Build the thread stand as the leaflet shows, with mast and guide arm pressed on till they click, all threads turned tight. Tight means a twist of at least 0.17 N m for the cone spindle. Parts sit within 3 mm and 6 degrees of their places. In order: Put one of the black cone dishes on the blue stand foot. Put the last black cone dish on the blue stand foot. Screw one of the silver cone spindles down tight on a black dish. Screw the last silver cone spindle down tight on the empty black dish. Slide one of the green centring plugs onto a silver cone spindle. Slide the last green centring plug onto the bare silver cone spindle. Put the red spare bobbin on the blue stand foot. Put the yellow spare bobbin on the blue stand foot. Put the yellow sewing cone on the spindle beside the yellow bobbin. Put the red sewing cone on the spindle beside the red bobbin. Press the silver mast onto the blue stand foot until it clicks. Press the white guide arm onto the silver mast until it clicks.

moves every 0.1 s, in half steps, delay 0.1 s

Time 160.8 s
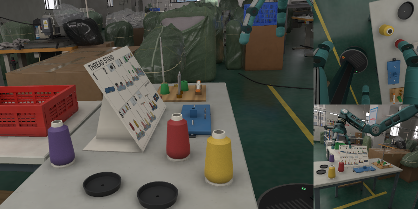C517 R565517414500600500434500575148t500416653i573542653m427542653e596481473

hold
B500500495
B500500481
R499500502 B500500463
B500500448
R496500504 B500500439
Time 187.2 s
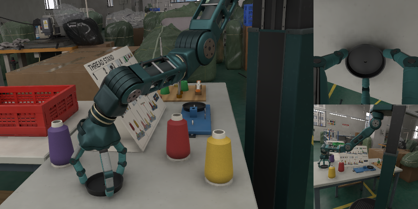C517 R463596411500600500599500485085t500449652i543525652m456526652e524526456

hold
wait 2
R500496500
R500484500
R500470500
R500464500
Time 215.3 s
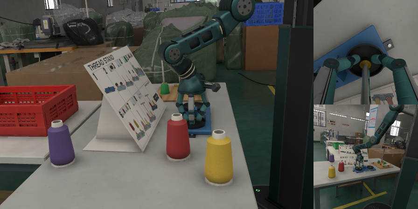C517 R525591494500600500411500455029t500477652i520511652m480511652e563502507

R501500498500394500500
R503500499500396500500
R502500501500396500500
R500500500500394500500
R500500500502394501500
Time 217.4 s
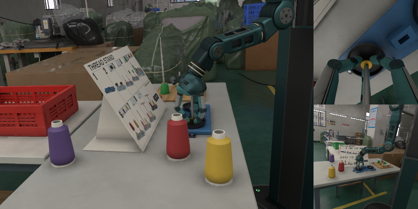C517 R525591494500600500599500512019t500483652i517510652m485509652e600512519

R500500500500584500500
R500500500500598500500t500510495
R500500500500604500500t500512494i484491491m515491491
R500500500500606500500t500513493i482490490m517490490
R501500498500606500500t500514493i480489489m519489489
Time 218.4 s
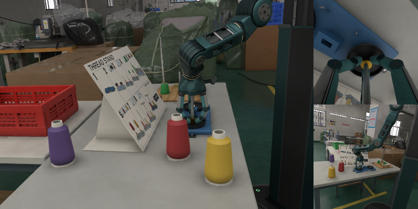C517 R525591494499600501487500401018t500483651i516509652m485508652e576507506

R499500497498606499500
R497500496498606499500
R497500496498606499500
R497500496499606502500
R497500496499606502500
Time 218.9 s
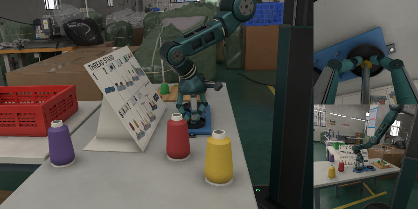C517 R525591494500600501409501458018t500483651i516509652m485509652e564502506

R496500498497606501500
R496500498497606501500
R496500498499606502500
R496500498499606502500
R496500500499606502500
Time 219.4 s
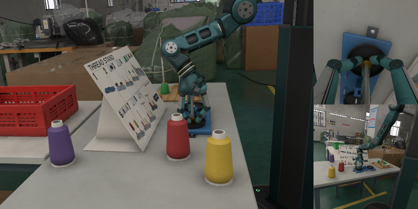C517 R525591494501600501415500553018t500483651i516509652m485509652e568506513

R496500500501606503500
R496500500501606503500
R496500500501606503500t500515492i481490489
R497500501501606503500
R497500501501606503500
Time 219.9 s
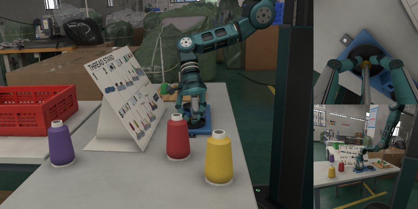C517 R525591494501600501500499600018t500483651i516509652m485509652e586510518

R497500501501604503500t500513494i484492491m516490491
R499500502501594503500t500505498i493496497m507496497
R499500502501580503500t500499500i501500500m499500500
R499500502499570502500t500499500
R500500500499546502500t500498500i501501500m499501500
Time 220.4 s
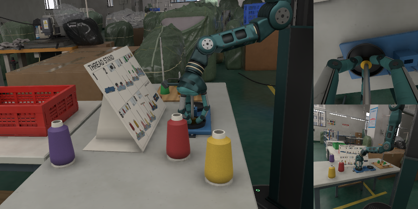C517 R525591494501600501579499562020t500482652i517510652m484509653e599512519

R500502500500518500500t500498500i502501500
Rt500498499m499501499
R500500500i502501500
R500500500500498500500i501500500
R502500501500476500500
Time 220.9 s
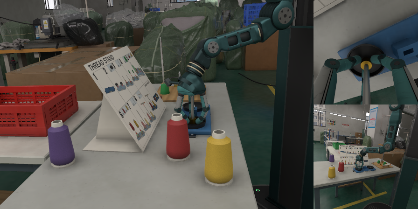C517 R524591494500600500590500544026t500479651i519511652m481511653e600512519

R502502501501448498500
R500500500500432500500t500499501m499501500
R498500499500420500500
R498500499500406500500t500498501i501500500
R498500499498398499500
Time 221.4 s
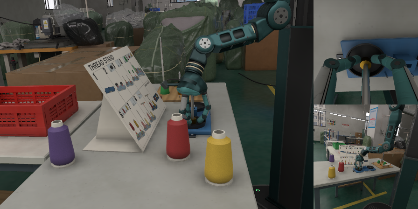C517 R525591494500600501559499581028t500478652i519511652m480511652e596512518

R497500501498396499500
R497500501500394500500
R500500500500394500500
R500500500501396498500
R500500500501394498500
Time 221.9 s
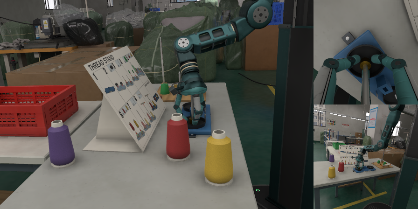C517 R524591494499600500465500594029t500477652i520511652m480512652e580509517

R500500500501394498500
R500500500501394498500
R500500500500396500500
R498500499500396500500
R501500498501394498500
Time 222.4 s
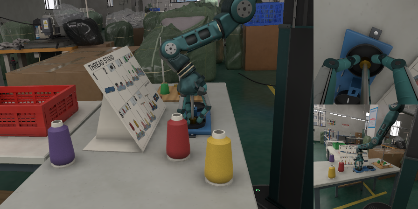C517 R524591494500600500402500521029t500477652i520512652m480512652e565504511

R501500498501394498500
R500500500500396500500
R500500500500396500500
R501500498500394500500
R501500498500394500500
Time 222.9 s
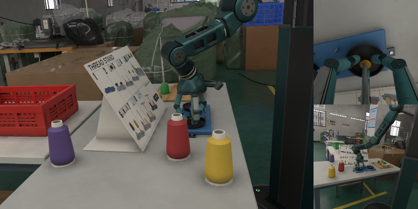C517 R524591494500600500429500429029t500477652i520512652m480512652e566503505

R500500500500396500500
R500500500500396500500
R502500501500394500500
R502500501499394502500
R502500501499396502500
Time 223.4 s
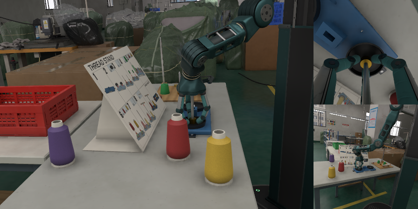C517 R524591494501600500522500402029t500477652i520512652m480512652e581509508

R502500501500396500500
R502502501500396500500
R500502500499396502500m501500500
R502500501499404502500t500504500i496498500m504498500
R502500501500418500500
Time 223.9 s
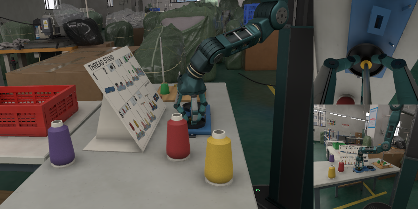C517 R525591494501600500594499465029t500477652i520512652m480512652e596512517

R500500500500428500500t500504500i496498500m504498500
R497500501499452502500t500499500i498499500m504498500
Ri500500499m504498500
R499500502500496500500t500504498i494496497m506497497
Rt500511496i487492493m512493493
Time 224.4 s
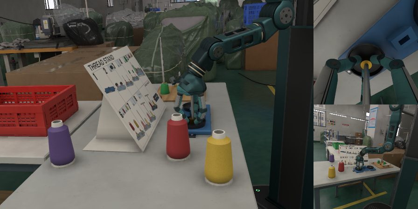C517 R525591494500600500598500518023t500479652i518510653m484509653e600512519

Rt500516493i480488489m519489488
R498500499500502500500t500513494i482490490m518490489
R500500500500526500500t500510496i485491492m515491491
R500500500500554500500t500509496m514492492
R500500500500570500500i486492493
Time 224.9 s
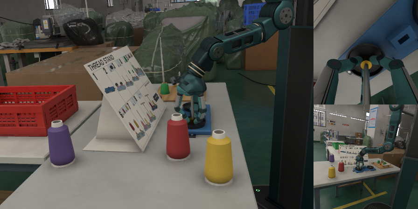C517 R525591494500600500599500510019t500483651i516509652m485509652e600512519

R500500500500586500500
R500500500500598500500
R500500500500604500500t500511495i484491491m516491491
R498500499500606500500t500512494i482490490m518490490
R498500499500606500500t500514493i480489488m520489488
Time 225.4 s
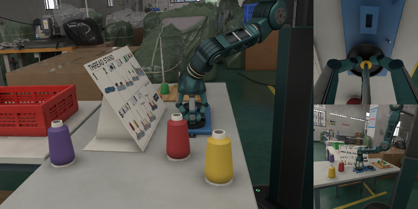C517 R525591494500600500575500434019t500483651i516509652m485509652e591511514

R499500497500606500500i480489488
R499500497500606500500i480489488m519489488
R499500497500606500500i480489488
R499500497498606499500
R498500499498608499500
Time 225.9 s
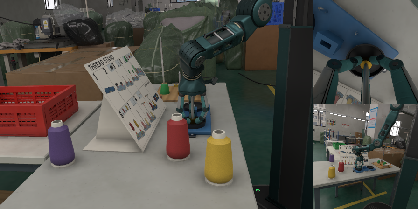C517 R525591494499600501485501401018t500483651i516509652m485509652e575507506

R496500498498606499500
R497500496498606499500
R496500498498606499500
R496500498497606501500i480490489m519490489
R496500498499606502500
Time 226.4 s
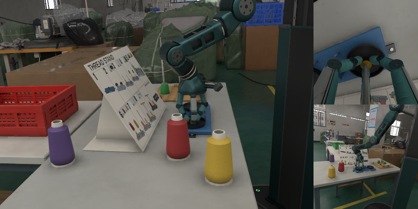C517 R525591494500600501409501459018t500483651i516509652m485509652e563502506

R496500498499608502500i480490489
R496500498497608501500i480490489
R496500498496608503500i480490489
R496500498498606504500i480490489
R496500498499606502500i480490489
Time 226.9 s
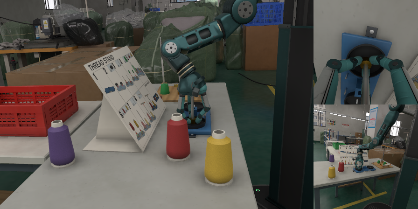C517 R525591494501600501417500555018t500483651i515509652m485509652e569506514

R496500500499606502500i480490489
R497500501499606502500i480490489
R497500501501606503500i480491489
R497500501501606503500i480491489
R497500501501604503500i480491489
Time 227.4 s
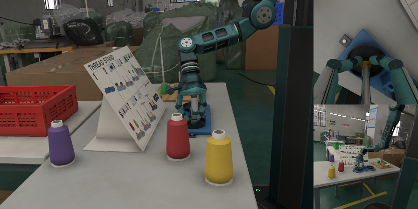C517 R525591494501600501502499600018t500483651i515509652m485509652e586511518

R497500501502602501500t500512494i484492491m516491491
R499500502500592500500t500504498i494497497m506497497
R499500502499578502500t500499500i501500500m499500500
R500500500501568503500t500499500
R500500500501544503500t500498500i501501500m499500500
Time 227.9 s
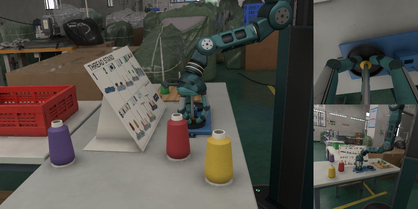C517 R525591494501600500579499561021t500482651i516509652m483510653e599512519

Rt500498500i502501500m499500500
R500502500500504500500t500497500i503501500m498501499
Rt500499500
hold
R501500498501496498500m499501500
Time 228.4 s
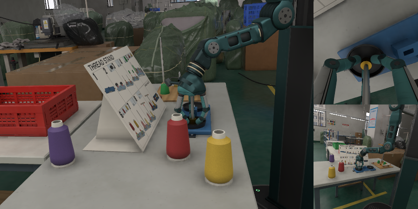C517 R524591494500600500590500544027t500479652i519511652m481511652e600512519

R502500501501472498500t500498500
R502500501500446500500i501501500
R500500500498432499500t500498501
R498500499498416499500
R497500501500402500500
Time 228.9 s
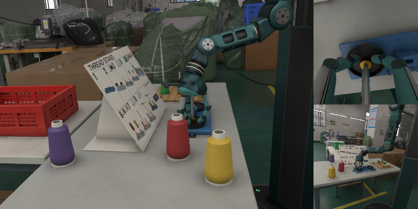C517 R525591494501600501570499571030t500477652i520512652m480512652e598512519

R498500499500396500500t500499500
R498500499500394500500
R497500501500394500500
R499500502501394498500
R500500500501394498500
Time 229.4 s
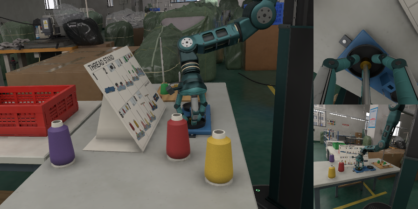C517 R524591494499600500481499598031t500476652i521512652m480512652e583510517

R500500500501394498500
R500500500501394498500
R500500500501394498500
R499500497499396497500
R499500497499396497500
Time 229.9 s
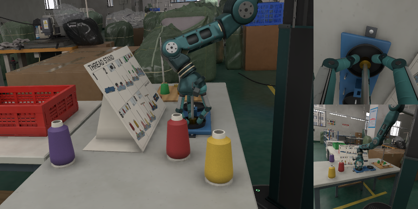C517 R525591494499600501407499536031t500476652i521512652m480512652e567505512

R500500500500394500500
R500500500500394500500
R501500498500396500500
R501500498500396500500
R500500500500394500500
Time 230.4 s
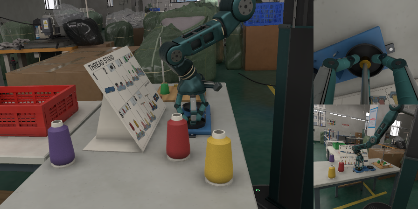C517 R524591494500600500419500441031t500476652i521512652m480512652e564503505

R500500500500394500500
R500500500502396501500
R503500499502396501500
R503500499500396500500
R502500501500396500500
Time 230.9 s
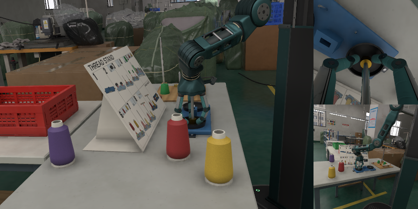C517 R524591494500600500506500400031t500476652i521512652m480512652e578508506

R502500501500394500500
R502502501500394500500
R502502501498396499500
R502500501498398499500t500502500i499499500m501499500
R500500500497408501500t500505500i496498500m504498500
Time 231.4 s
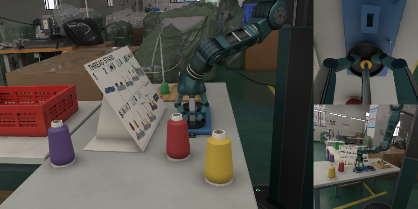C517 R525591494501600501587499451031t500476652i521512652m480512652e593511515

R500500500499422502500
R499500502499432502500t500505500i496498500m504498500
R497500501499456502500t500505500i496498500m504498500
Rt500505500i501500500m504498500
Rt500502499i496497498m504498498
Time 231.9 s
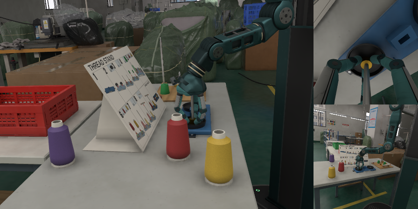C517 R525591494500600500599500517022t500482653i518510653m483510653e600512519

Rt500507495i487493493m512493493
R502502501500502500500t500510494i483490491m515491491
R502500501501526498500i485491492m514492492
R500500500501554498500
R500500500500570500500t500511495i485491492m515492492
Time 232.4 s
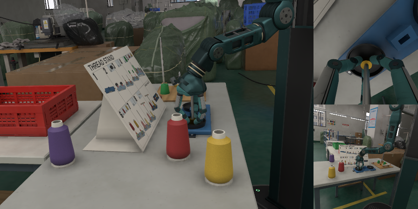C517 R525591494500600500600500510019t500483652i516509652m485509652e600512519

R500500500500584500500t500512495i483491491m516491491
R500500500500598500500t500513494i482490490m517490490
R501500498502604501500t500514493i480489488m519489488
R501500498502606501500
R501500498500606500500
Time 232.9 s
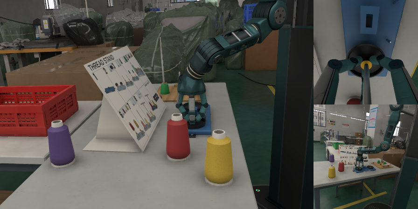C517 R525591494500600500575500434018t500483652i516509652m485509652e591511514

R499500497500606500500
R499500497500606500500
R499500497498606499500
R499500497498606499500
R497500496498606499500
